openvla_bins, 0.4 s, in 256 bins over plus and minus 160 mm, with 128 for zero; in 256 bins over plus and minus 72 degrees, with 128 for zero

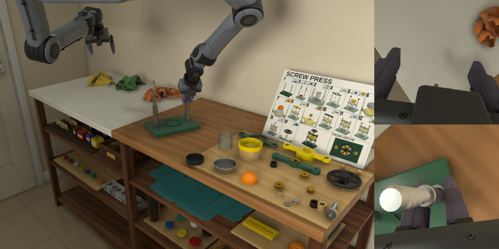R -1 -116 1565, -14 55 82, 96 -12 25, 23. L -408 -357 1650, -1 53 85, 100 -7 5, 94. Base. Camera 648, -2 -92 -40

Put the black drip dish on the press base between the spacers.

128 128 128 128 128 128 98 128 128 128 128 128 128 255 128 128 128
